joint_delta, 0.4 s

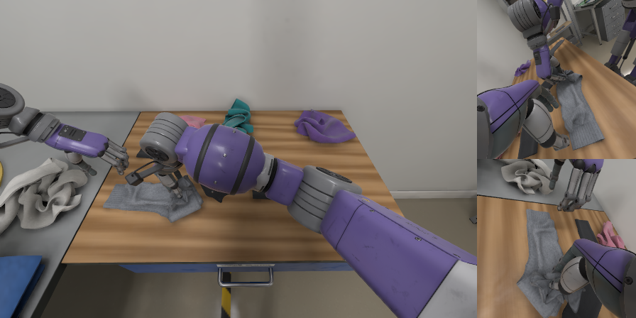R joints 80 -4 -70 83 41 -88 29, 429 167 850, -22 -22 -95, 66 68 -31, 0, tips 15 37 125, 22 52 126, 4 52 125, -13 47 122. L joints 86 71 -66 84 118 -75 -80, 463 346 902, 0 0 -100, -10 100 0, 57, tips 15 -11 125, 21 -82 125, 4 -83 125, -13 -83 121. Torso joints 426. Base. Head 0 50. Camera 166 0 1303, 64 0 -77, 0 -100 0

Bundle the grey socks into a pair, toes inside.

R535482457432547544485500t503531486i498481492m501492496r500501500 L500500500500500500500499t500501500m500500500r500500501 B500500500 E500499
